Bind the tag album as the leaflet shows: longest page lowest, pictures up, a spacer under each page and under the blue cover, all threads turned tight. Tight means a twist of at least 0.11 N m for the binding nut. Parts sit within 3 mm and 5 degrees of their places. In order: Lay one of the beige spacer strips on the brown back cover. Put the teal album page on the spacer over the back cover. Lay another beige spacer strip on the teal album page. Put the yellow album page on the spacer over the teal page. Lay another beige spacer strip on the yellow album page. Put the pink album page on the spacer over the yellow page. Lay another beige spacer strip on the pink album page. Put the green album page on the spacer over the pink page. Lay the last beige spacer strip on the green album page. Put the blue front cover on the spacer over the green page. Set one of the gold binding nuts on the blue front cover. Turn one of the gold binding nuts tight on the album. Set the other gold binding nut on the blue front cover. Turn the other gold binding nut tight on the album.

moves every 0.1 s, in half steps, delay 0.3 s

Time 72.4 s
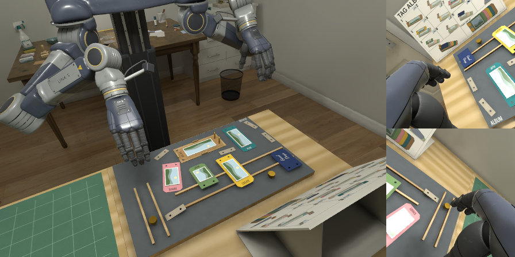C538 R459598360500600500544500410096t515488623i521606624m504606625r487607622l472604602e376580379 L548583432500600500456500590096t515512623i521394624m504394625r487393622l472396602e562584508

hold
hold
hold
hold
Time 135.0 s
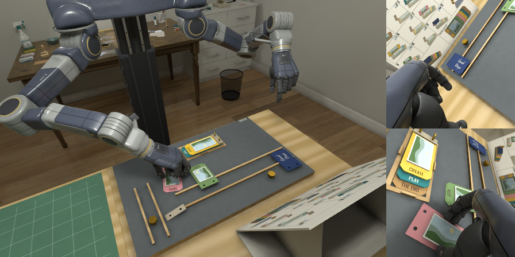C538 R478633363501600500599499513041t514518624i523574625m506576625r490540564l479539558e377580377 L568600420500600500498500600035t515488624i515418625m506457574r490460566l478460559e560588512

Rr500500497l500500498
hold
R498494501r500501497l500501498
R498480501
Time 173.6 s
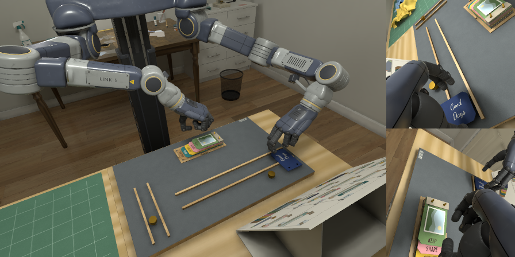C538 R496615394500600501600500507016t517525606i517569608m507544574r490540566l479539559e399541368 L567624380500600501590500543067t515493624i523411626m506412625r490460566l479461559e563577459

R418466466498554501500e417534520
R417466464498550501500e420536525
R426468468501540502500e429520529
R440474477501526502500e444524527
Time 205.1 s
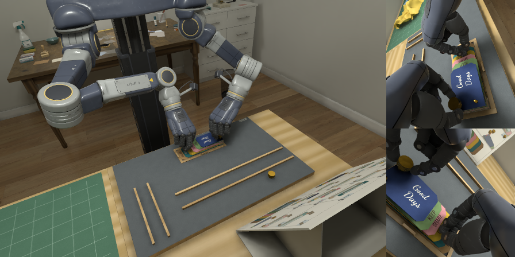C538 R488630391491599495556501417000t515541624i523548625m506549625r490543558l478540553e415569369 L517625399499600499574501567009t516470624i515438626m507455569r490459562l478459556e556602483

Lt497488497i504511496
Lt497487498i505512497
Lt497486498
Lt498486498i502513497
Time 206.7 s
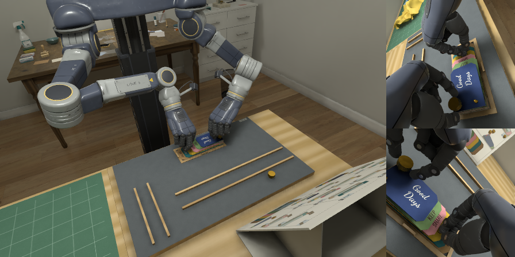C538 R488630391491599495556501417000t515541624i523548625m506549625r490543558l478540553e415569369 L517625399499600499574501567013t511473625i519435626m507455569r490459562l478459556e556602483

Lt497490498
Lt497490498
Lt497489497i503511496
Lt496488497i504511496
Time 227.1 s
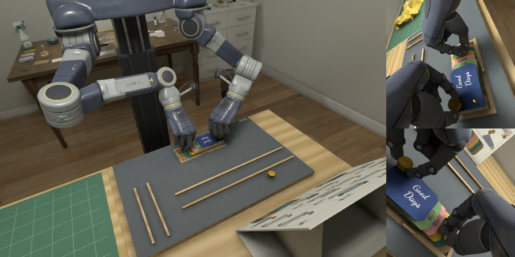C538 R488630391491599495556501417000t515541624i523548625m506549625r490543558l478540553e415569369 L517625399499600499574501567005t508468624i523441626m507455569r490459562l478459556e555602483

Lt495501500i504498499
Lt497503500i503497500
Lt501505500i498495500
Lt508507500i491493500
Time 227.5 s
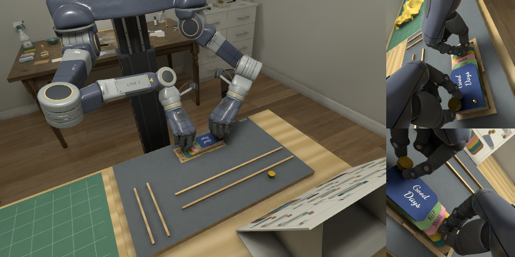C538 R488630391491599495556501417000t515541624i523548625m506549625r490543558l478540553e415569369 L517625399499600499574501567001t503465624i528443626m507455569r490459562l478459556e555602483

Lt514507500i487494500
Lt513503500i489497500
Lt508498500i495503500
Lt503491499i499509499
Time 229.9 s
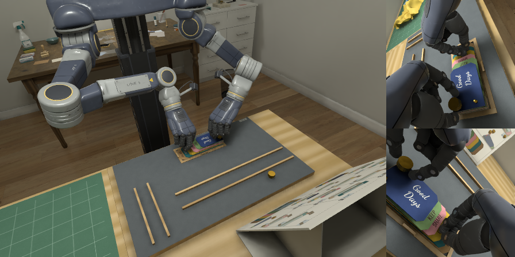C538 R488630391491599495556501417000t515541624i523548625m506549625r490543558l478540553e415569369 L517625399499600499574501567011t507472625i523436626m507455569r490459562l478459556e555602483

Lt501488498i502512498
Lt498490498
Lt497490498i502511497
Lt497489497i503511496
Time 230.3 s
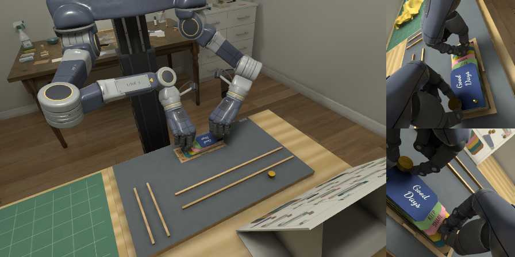C538 R488630391491599495556501417000t515541624i523548625m506549625r490543558l478540553e415569369 L517625399499600499574501567008t516470624i516439626m507455569r490459562l478459556e555602483

Lt497488497i504511496
Lt497487497i504512496
Lt497487498i503512497
Lt498486498i502513497
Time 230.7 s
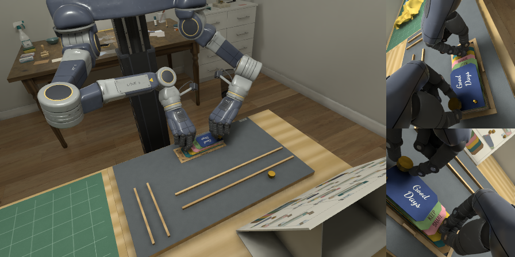C538 R488630391491599495556501417000t515541624i523548625m506549625r490543558l478540553e415569369 L517625399499600499574501567008t514470625i517439626m507455569r490459562l478459556e555602483

Lt500486498i501513497
hold
Lt496499500i503501500
Lt495502500i504498500
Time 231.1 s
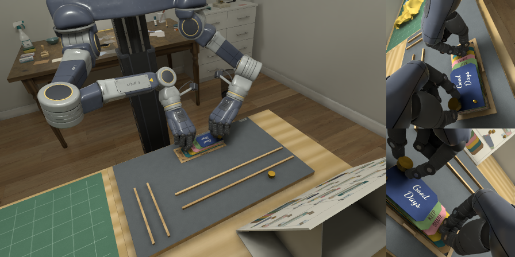C538 R488630391491599495556501417000t515541624i523548625m506549625r490543558l478540553e415569369 L517625399499600499574501567003t506467625i524442626m507455569r490459562l478459556e555602483

Lt497503500i503497500
Lt503506500i497494500
Lt510507500i490493500
Lt514506500i486494500
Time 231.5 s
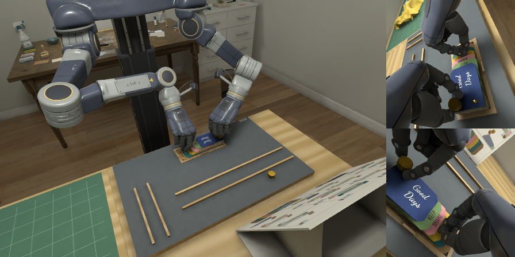C538 R488630391491599495556501417000t515541624i523548625m506549625r490543558l478540553e415569369 L517625399499600499574501567003t501466625i529442626m507455569r490459562l478459556e555602483

Lt512502499i490498499
Lt507497499i496504499
Lt502491498i500510498
Lt501488498i502512498
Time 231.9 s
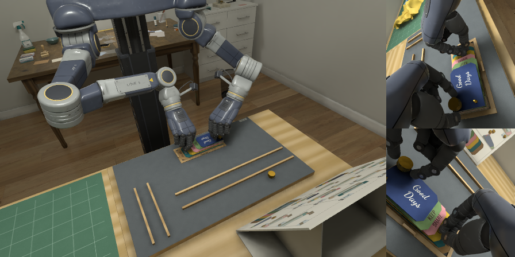C538 R488630391491599495556501417000t515541624i523548625m506549625r490543558l478540553e415569369 L517625399499600499574501567013t513473625i517435626m507455569r490459562l478459556e555602483

Lt498489498i502511498
Lt497490498i502511497
Lt497489498
Lt496488497i503511496
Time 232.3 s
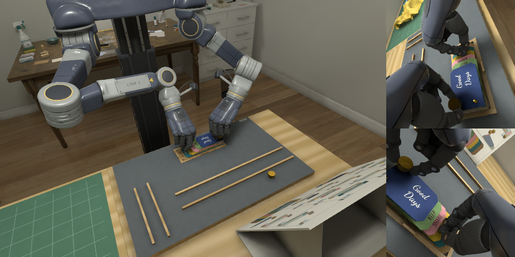C538 R488630391491599495556501417000t515541624i523548625m506549625r490543558l478540553e415569369 L517625399499600499574501567008t516470624i516439626m507455569r490459562l478459556e555602483

Li504512496
Lt496487497i505512496
Lt497486498i504513497
Lt499486498i502513497
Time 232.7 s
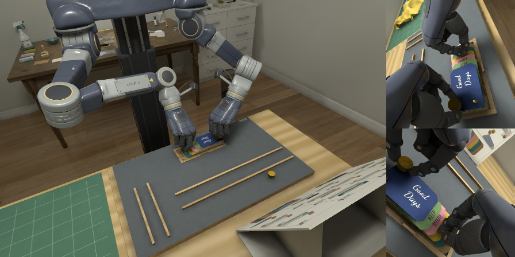C538 R488630391491599495556501417000t515541624i523548625m506549625r490543558l478540553e415569369 L517625399499600499574501567008t513470625i518439626m507455569r490459562l478459556e555602483

Li500512497
Lt497498500i503501500
Lt495501500i504499500
Li503497500
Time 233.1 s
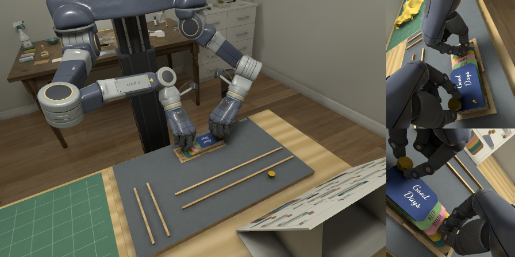C538 R488630391491599495556501417000t515541624i523548625m506549625r490543558l478540553e415569369 L517625399499600499574501567003t506466625i525442626m507455569r490459562l478459556e555602483

Lt500504500i499495500
Lt508507500i493493500
Lt513507500i487494500
Lt513505500i488496500
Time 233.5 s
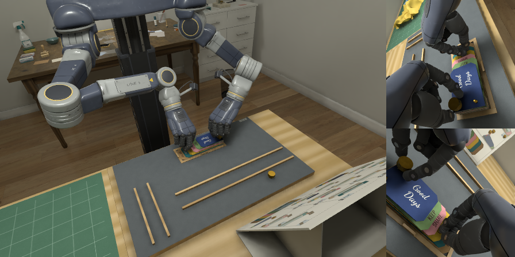C538 R488630391491599495556501417000t515541624i523548625m506549625r490543558l478540553e415569369 L517625399499600499574501567003t500467625i530441626m507455569r490459562l478459556e555602483

Lt508499499i493502499
Lt504493498i499508498
Lt501488498i501512498
Lt498489498i502512498
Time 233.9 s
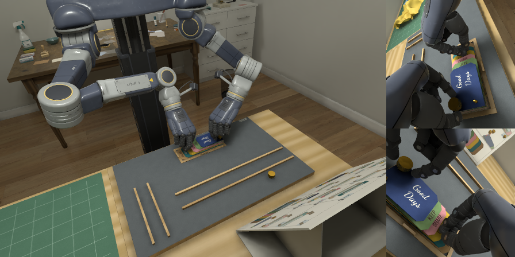C538 R488630391491599495556501417000t515541624i523548625m506549625r490543558l478540553e415569369 L517625399499600499574501567014t513473625i517435626m507455569r490459562l478459556e555602483

hold
Li502511497
Lt497489497i503511496
Lt496488497i504511496
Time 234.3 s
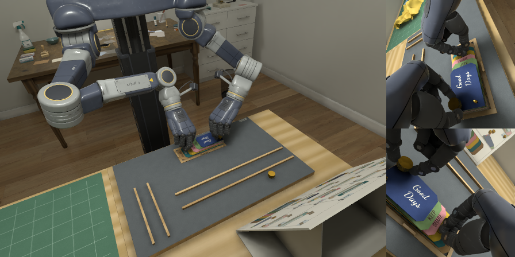C538 R488630391491599495556501417000t515541624i523548625m506549625r490543558l478540553e415569369 L517625399499600499574501567008t515470624i516439626m507455569r490459562l478459556e555602483

Lt496487497i504512496
Lt497486498i504512497
Lt499486498i503513497
Lt500486498
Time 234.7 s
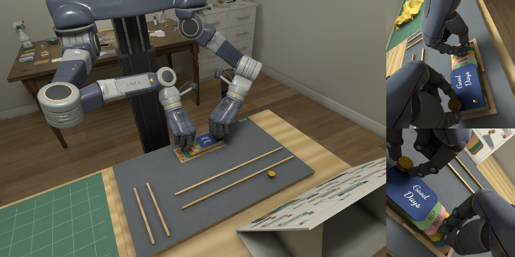C538 R488630391491599495556501417000t515541624i523548625m506549625r490543558l478540553e415569369 L517625399499600499574501567008t512470624i518440626m507455569r490459562l478459556e555602483

Lt497497500i502503500
Lt496500500i503500500
Lt496501500i504498500
Lt498503499i501497499
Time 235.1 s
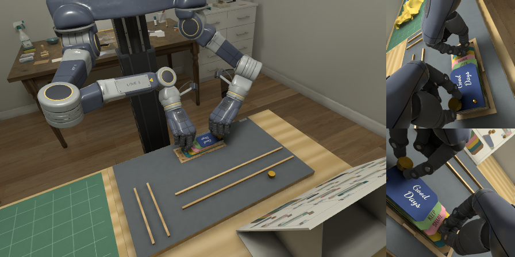C538 R488630391491599495556501417000t515541624i523548625m506549625r490543558l478540553e415569369 L517625399499600499574501567002t505466625i526443626m507455569r490459562l478459556e555602483

Lt504506500i495494500
Lt511507500i489493500
Lt514506500i487494500
Lt511501500i491499500
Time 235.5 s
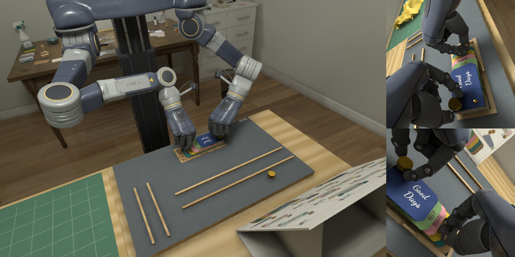C538 R488630391491599495556501417000t515541624i523548625m506549625r490543558l478540553e415569369 L517625399499600499574501567005t501467624i529441626m507455569r490459562l478459556e555602483

Lt506495499i497505499
Lt502489498i501511498
Lt501488497i502513497
Lt498490498
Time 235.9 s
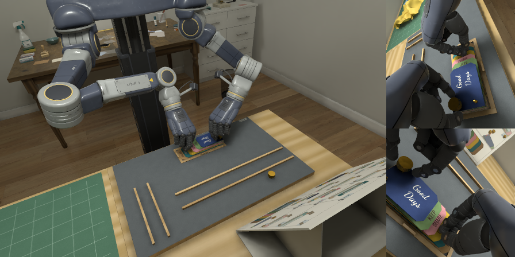C538 R488630391491599495556501417000t515541624i523548625m506549625r490543558l478540553e415569369 L517625399499600499574501567013t516473624i515435626m507455569r490459562l478459556e555602483

Lt497490498
Lt497489498i503511497
Lt497488498i504511497
Lt496487497i504512496
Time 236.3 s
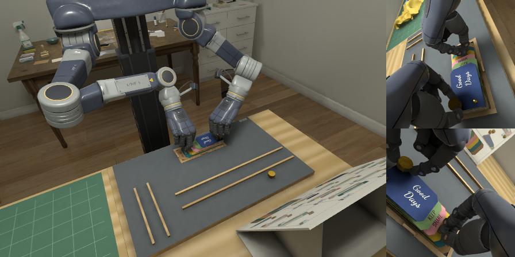C538 R488630391491599495556501417000t515541624i523548625m506549625r490543558l478540553e415569369 L517625399499600499574501567008t516470624i516439626m507455569r490459562l478459556e555602483

Lt497487497i504512496
Lt498486498i503513497
Li501513497
Lt501487498
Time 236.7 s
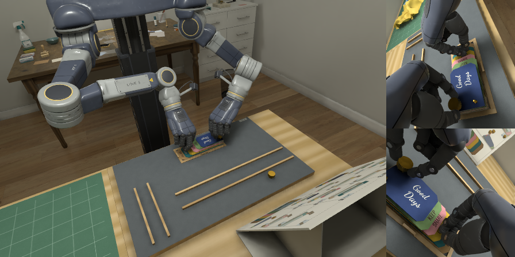C538 R488630391491599495556501417000t515541624i523548625m506549625r490543558l478540553e415569369 L517625399499600500574501567006t510469625i521440626m507455569r490459562l478459556e555602483

Lt496499499i502501499
Lt495501499i504498499
Lt496503500i503497500
Lt502505500i499495500
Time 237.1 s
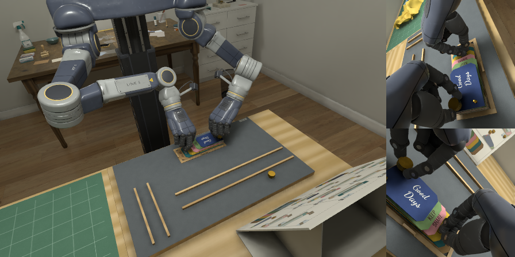C538 R488630391491599495556501417000t515541624i523548625m506549625r490543558l478540553e415569369 L517625399499600499574501567001t504465625i526443626m507455569r490459562l478459556e555602483

Lt509507500i492493500
Lt514506500i487494500
Lt513503500i489497500
Lt507498500i494503500
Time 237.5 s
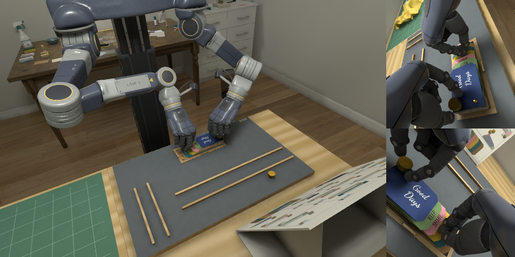C538 R488630391491599495556501417000t515541624i523548625m506549625r490543558l478540553e415569369 L517625399499600499574501567007t502469624i528439626m507455569r490459562l478459556e555602483

Lt503492499i499509499
Lt501488498i501513498
Lt498489497i502512497
hold
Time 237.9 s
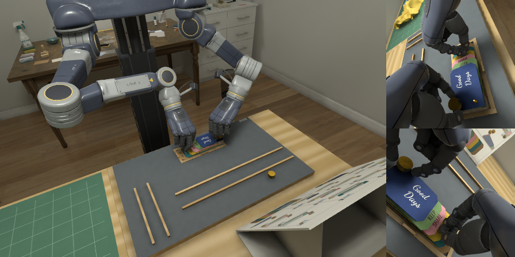C538 R488630391491599495556501417000t515541624i523548625m506549625r490543558l478540553e415569369 L517625399499600499574501567011t516472624i515436626m507455569r490459562l478459556e555602483

Lt497489497
Lt497489497i504511496
Lt496488498
Lt496487498i504512497
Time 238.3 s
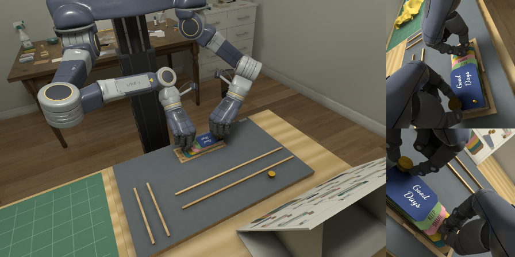C538 R488630391491599495556501417000t515541624i523548625m506549625r490543558l478540553e415569369 L517625399499600499574501567008t515470624i516439626m507455569r490459562l478459556e555602483

Lt497486498i503512497
Lt499486498i503513497
Lt501486498
Lt497497499i503503499
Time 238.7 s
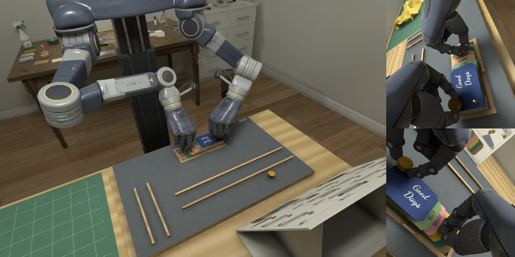C538 R488630391491599495556501417000t515541624i523548625m506549625r490543558l478540553e415569369 L517625399499600499574501567006t509468625i521440626m507455569r490459562l478459556e555602483

Lt496501500i504499500
Lt496502500i504498500
Lt499504500i500496500
Lt506506500i494494500
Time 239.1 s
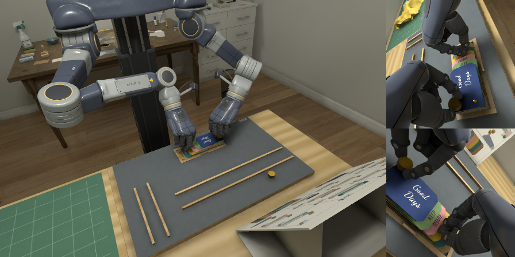C538 R488630391491599495556501417000t515541624i523548625m506549625r490543558l478540553e415569369 L517625399499600499574501567001t503465625i527443626m507455569r490459562l478459556e555602483

Lt513507500i488493500
Lt514505500i487495500
Lt510501499i492500499
Lt504494499i497507499
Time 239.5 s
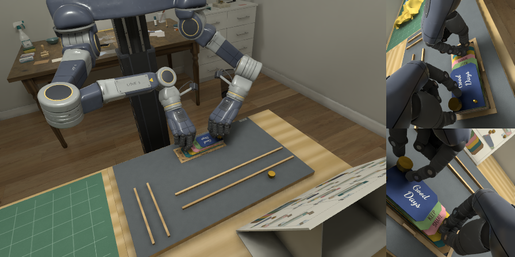C538 R488630391491599495556501417000t515541624i523548625m506549625r490543558l478540553e415569369 L517625399499600499574501567009t505470625i525438626m507455569r490459562l478459556e555602483

Lt501489498i501512498
Lt500488498i502512498
Lt498490498
Lt497490498i502511497
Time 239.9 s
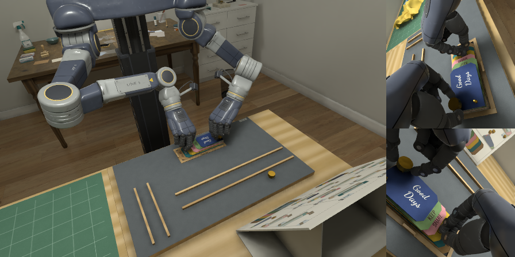C538 R488630391491599495556501417000t515541624i523548625m506549625r490543558l478540553e415569369 L517625399499600499574501567009t517471624i515438626m507455569r490459562l478459556e555602483

Lt496489497i503511496
Lt496488497i504511496
Lt496487497i504512496
Lt497487498i503512497
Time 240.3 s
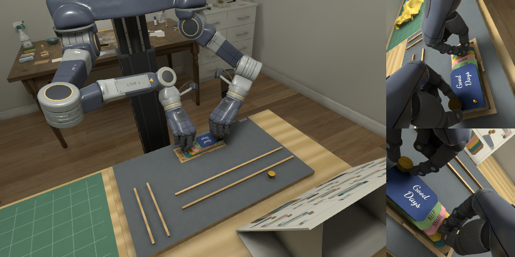C538 R488630391491599495556501417000t515541624i523548625m506549625r490543558l478540553e415569369 L517625399499600499574501567008t515470625i516439626m507455569r490459562l478459556e555602483

Lt498486498i502513497
Lt500486498i501513497
hold
Lt496499499i503501499
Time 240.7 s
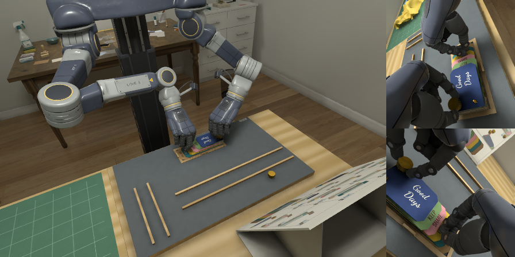C538 R488630391491599495556501417000t515541624i523548625m506549625r490543558l478540553e415569369 L517625399499600499574501567005t508468625i522441626m507455569r490459562l478459556e555602483

Lt495501499i505498499
Lt497503500i503497500
Lt503506500i497494500
L498500501t510507500i490493500
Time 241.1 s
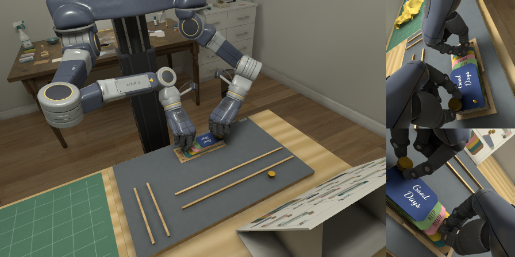C538 R488630391491599495556501417000t515541624i523548625m506549625r490543558l478540553e415569369 L517625399499600499574501567002t503465624i527443626m507455569r490459562l478459556e555602483

Lt514506500i486494500
Lt511502500i490498500
Lt507497499i496504499
Lt502490498i500511498
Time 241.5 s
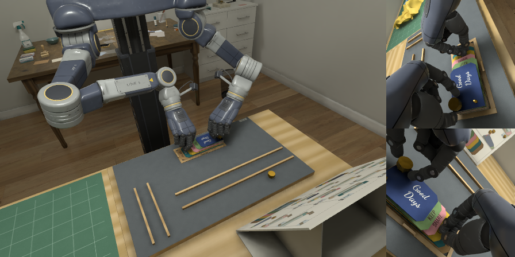C538 R488630391491599495556501417000t515541624i523548625m506549625r490543558l478540553e415569369 L517625399499600499574501567011t508472624i522436626m507455569r490459562l478459556e555602483

Lt501488498i502513498
Lt498489498i502511498
Li502511497
Lt497489498i502511497
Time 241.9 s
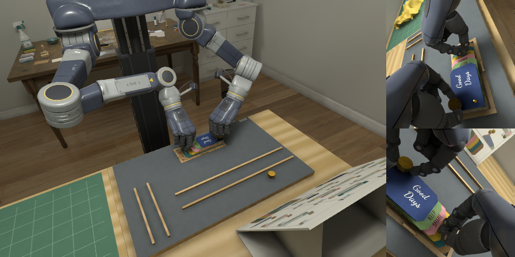C538 R488630391491599495556501417000t515541624i523548625m506549625r490543558l478540553e415569369 L517625399499600499574501567009t516470624i515438625m507455569r490459562l478459556e555602483

Lt497488497i504511496
Lt496488497
Lt496487497i504512496
Lt497486498i503513497
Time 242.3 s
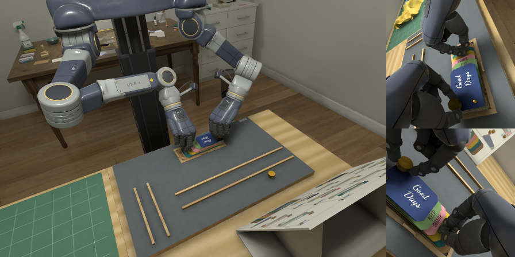C538 R488630391491599495556501417000t515541624i523548625m506549625r490543558l478540553e415569369 L517625399499600499574501567008t514470625i516439626m507455569r490459562l478459556e555602483

Lt499486498i502513497
Lt501486498
Lt497498500i503501500
Lt495501500i504499500
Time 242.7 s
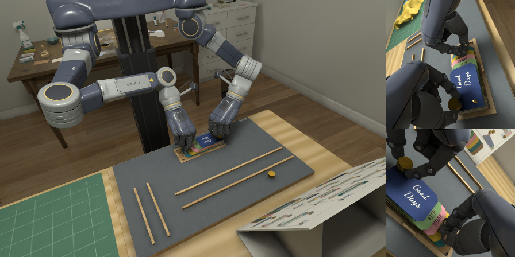C538 R488630391491599495556501417000t515541624i523548625m506549625r490543558l478540553e415569369 L517625399499600499574501567004t506467625i524442626m507455569r490459562l478459556e555602483

Lt496502500i504498500
Lt500504500i499495500
Lt508507500i493493500
Lt513507500i487493500
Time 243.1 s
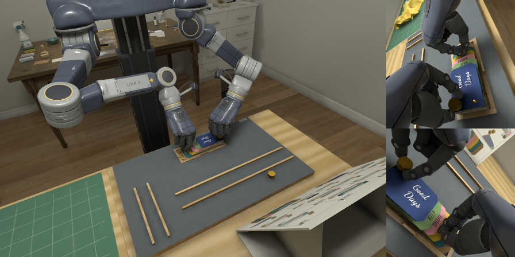C538 R488630391491599495556501417000t515541624i523548625m506549625r490543558l478540553e415569369 L517625399499600499574501567002t501466625i529443626m507455569r490459562l478459556e555602483

Lt514505500i488496500
Lt508499499i493502499
Lt504492498i499508498
Lt501488498i501513498
